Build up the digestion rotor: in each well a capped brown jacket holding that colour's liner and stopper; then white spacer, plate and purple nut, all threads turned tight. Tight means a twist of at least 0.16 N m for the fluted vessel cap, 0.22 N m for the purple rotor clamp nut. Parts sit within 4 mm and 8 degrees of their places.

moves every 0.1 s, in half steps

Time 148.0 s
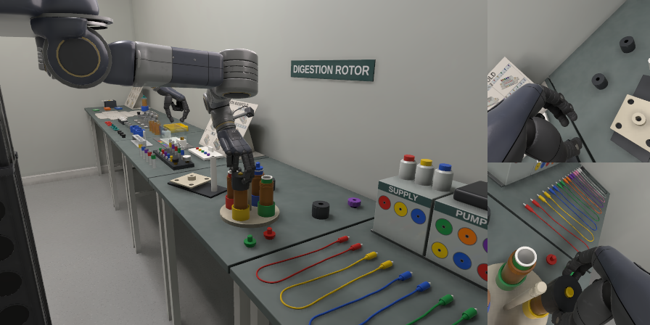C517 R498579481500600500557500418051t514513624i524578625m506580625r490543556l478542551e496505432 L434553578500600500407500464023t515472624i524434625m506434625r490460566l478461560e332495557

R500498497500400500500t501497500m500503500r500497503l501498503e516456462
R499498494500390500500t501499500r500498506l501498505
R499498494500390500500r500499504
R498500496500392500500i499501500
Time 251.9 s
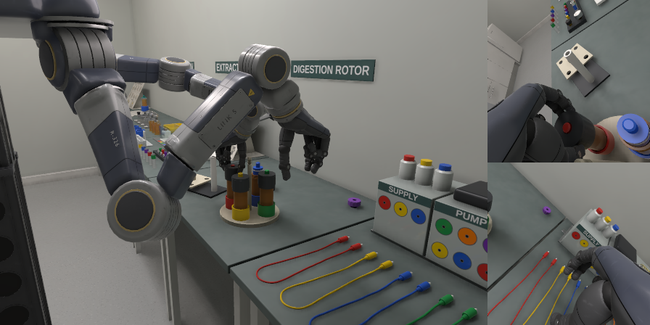C517 R529553414500600501578499563057t515510624i524583625m506583625r490540566l479539560e461555370 L492580501500600500570500428043t515482624i525423625m506423625r490460563l479461557e446508516

L498496503t502471492i498517497m499516496r500500497
Lt502476494i498514497m499513497r500500497l500500498
Lt501481496i498511498m500510498r500500497l500500498
Lt501486498i498508499m501507499l500500498
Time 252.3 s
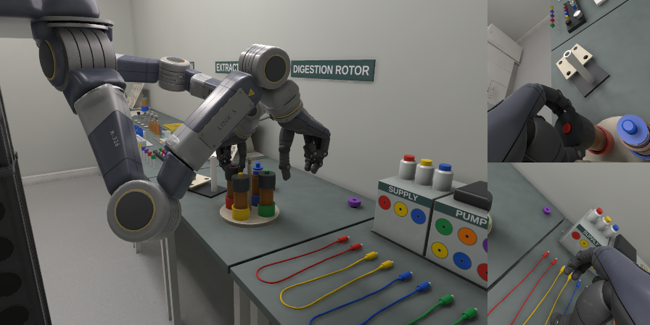C517 R529553414500600500578499563057t515510624i524583625m506583625r490540566l479539560e461555370 L492580501500600499570499428044t515483624i524424625m506423625r490460559l479460554e446508516

Lt501490499i499507499m501506499r500499497l500499498
L497502500t500492499i499505499m500504499l500499498
L497510500t501490499
L497512500500524500500t501485498i499507499m500506499r500499499l500499499
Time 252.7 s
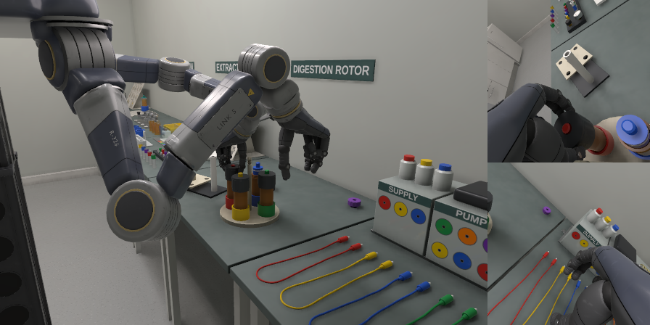C517 R529553414500600501578499563057t515510624i524583625m506583625r490540566l479539560e461555370 L492580501500600500568500427045t515484624i524423625m506423625r490459557l478459552e446508516

L497512500500568500500t502479496i499511499m500510498r499498499e493480525
L497510500500598500500t502474494i499514498m500513497e490470543
L497510500500606500500t502474494e484468551
L497510500499608502500t502475494m500512497e479464554
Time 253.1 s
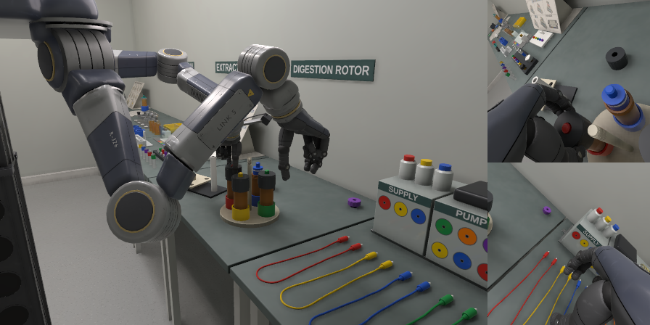C517 R528553414500600501578499563057t515510624i524583625m506583625r490540566l479539560e462555370 L492580501501600500515500401044t515483624i524424625m506424625r490457556l478458551e444502524

L496510502499610502500t501477495i498512498m500511498e474464561
L496510502499608502500t501478496e465468566
Re506502499 L496510502500608500500t501479496i498511498m500510498e459466564
L497510500500608500500t501479496i499510498m500509498e452466567
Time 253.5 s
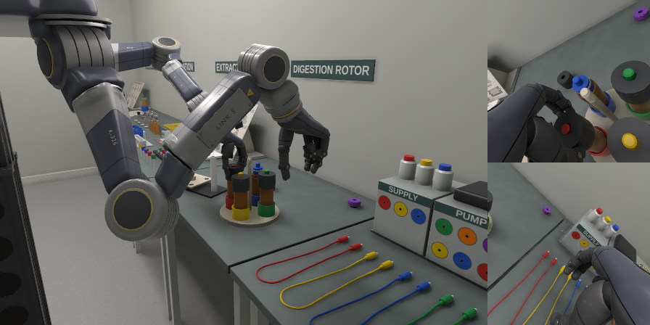C517 R529553414500600501578499563057t515510624i524583625m506583625r490540566l479539560e461555370 L492580501500600500432500427044t515484624i524425625m505424625r490457556l478458551e436493537

L496508502499608502500t501480497i499509499m501508499e445470566
L496510502499610502500t501481497i499508499e444466558
L494510501500610500500e449462544
L493504502500584500500t500490499i500504499m500504499
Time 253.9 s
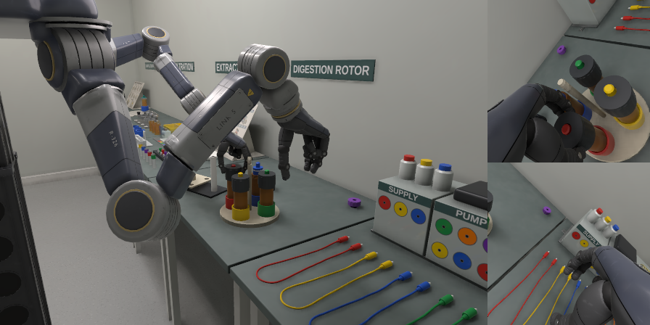C517 R529553414500600501578499563057t515510624i524583625m506583625r490540566l479539560e462555370 L492580501499600500400499497044t515484624i524425625m506424625r490457556l478458551e425485549

L496498502500542500500t500499500i500500499m499500500
L496496502t500501500i500499500m499499500
Lt499502500i500497500m500497500
L496498499498476499500t499503500i500496501m500496500
